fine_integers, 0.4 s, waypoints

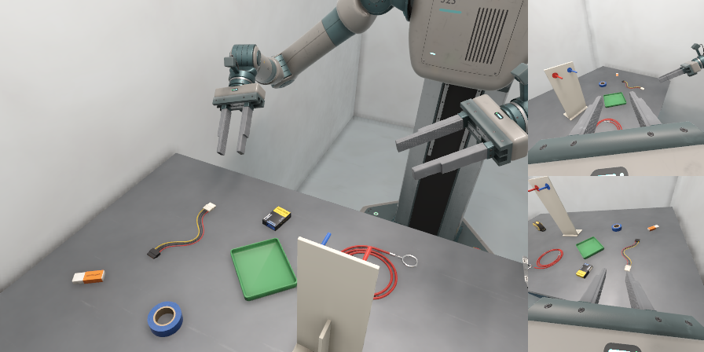R 574 -396 115, 74 33 -58, 23 -94 -25, 46. L 574 30 246, 61 -72 -32, -73 -67 10, 64. Camera 1181 159 664, -63 -47 -62, -57 82 -5
57435,-39605,11532,-25321,-1415,-12228,4560,57423,3001,24594,20345,-8109,13837,6386

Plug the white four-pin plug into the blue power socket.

64691,-35912,5441,-29298,-171,-7124,4559,60216,-497,25536,23069,-6623,13029,6386
